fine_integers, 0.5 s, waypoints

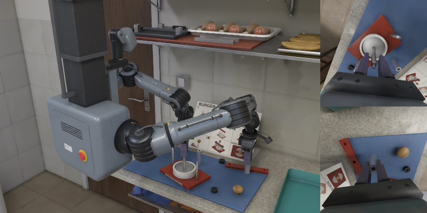R 573 -381 121, 0 0 -100, -97 -26 0, 21. L 420 -128 143, 0 0 -100, 87 49 0, 29. Base. Camera -685 -994 951, 68 63 -38, 67 -74 -3
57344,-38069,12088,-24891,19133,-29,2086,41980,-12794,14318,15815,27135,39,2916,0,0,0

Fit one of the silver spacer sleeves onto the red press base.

53020,-27513,17222,-24947,19058,10,1044,42071,-9019,21162,15689,27190,56,5016,-25,2,-3
